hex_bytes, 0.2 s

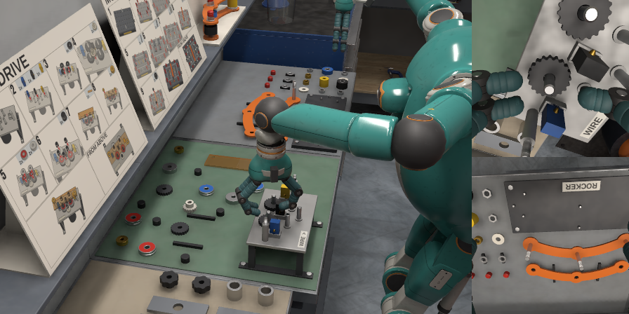R 313 666 1793, 0 100 0, -22 0 -98, 126, tips 0 -75 146, 12 74 147, -12 74 147. L 72 808 1114, 0 100 0, 99 0 16, 42, tips 0 30 129, 12 -29 130, -12 -29 130. Base. Camera 919, 0 52 86, 100 0 0

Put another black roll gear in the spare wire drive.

8008008008008008000008008008008008008008008008008008017A3800800800AB7800800800800800800800800800800800800
